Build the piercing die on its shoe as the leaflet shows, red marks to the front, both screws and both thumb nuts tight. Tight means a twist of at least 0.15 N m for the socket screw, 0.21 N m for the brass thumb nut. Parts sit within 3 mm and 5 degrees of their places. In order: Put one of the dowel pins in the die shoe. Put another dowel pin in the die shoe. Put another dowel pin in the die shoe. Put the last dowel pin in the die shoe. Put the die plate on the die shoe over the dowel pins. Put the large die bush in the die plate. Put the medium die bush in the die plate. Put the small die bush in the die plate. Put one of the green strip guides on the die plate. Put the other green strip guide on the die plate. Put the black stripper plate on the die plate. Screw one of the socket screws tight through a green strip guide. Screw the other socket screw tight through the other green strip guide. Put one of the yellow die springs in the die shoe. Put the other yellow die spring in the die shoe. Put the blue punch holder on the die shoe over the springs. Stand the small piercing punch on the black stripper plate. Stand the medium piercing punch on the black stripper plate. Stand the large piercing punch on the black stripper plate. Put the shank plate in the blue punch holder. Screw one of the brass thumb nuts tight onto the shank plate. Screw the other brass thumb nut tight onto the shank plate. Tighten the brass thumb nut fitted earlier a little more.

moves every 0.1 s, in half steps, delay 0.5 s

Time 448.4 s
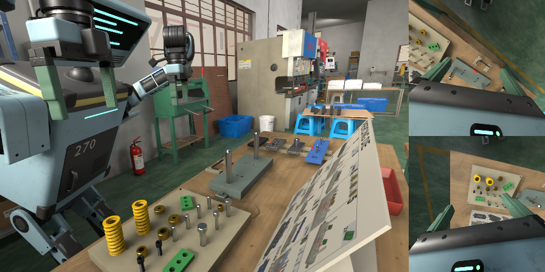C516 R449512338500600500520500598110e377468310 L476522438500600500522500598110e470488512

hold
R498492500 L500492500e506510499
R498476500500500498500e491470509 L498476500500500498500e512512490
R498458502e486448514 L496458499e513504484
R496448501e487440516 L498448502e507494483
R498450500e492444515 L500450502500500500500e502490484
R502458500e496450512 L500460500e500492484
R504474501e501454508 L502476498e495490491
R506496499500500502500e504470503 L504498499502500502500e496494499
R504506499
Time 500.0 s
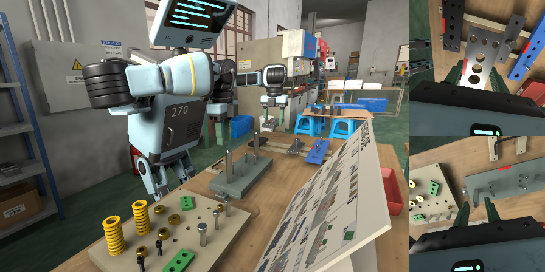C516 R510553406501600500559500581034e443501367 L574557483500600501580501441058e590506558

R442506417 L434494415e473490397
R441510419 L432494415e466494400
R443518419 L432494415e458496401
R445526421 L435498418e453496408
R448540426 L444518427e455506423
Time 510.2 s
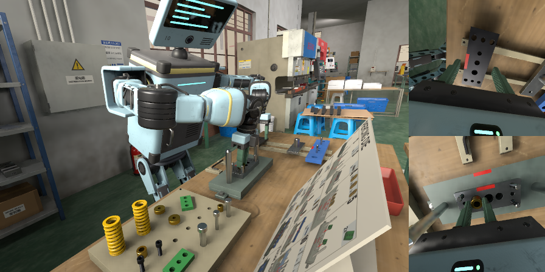C516 R528580422490599508559500581024e468516377 L565582511500600500580500440072e580514585

hold
R500508500e500496500
R498512500497500495500
R500500500500500500500
R502500498
hold
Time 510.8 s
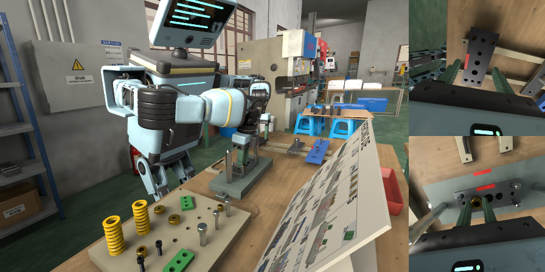C516 R528580422490599508559499581024e468516377 L565582511500600500580500440072e580514585

hold
hold
hold
hold
R502492498
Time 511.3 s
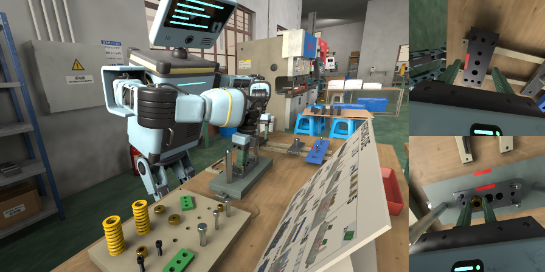C516 R528580422489599509559499581024e468515377 L565582511500600500580500440072e580514585

R500486498
R500490498
hold
hold
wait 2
R500500502
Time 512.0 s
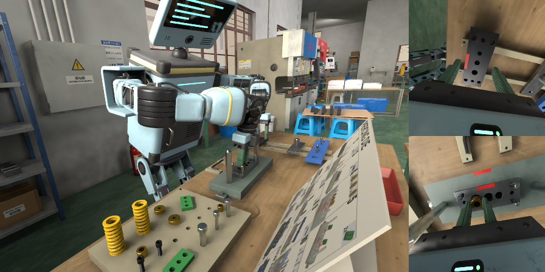C516 R528579422490599508559499581024e468515377 L565582511500600500580500440072e580514585

R498504502500500502500
R498508502
R498508502
R500506500
R500504498
R500504498
R502502498
hold
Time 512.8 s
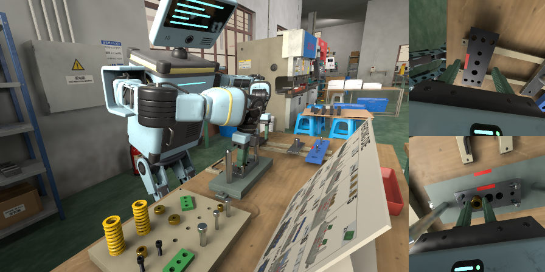C516 R528580422489599508559500581024e469515377 L565582511500600500580500440072e580514585

R504500501
R502502502
R502502500
R500506500498500498500
R500508500495500493500
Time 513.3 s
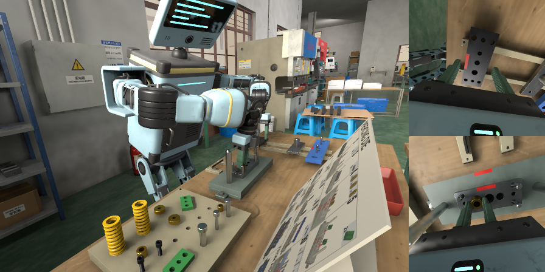C516 R528581422489599508559500581024e469516377 L565582511500600500580500440072e580514585

R500508500495500491500
hold
hold
R500500500
hold
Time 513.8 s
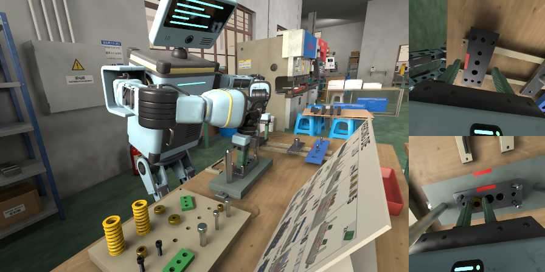C516 R528582422490599507559500581024e469516378 L565582511500600500580500440072e580514585

R500500500500500500515
R500500500500500500510
hold
hold
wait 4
R500480500
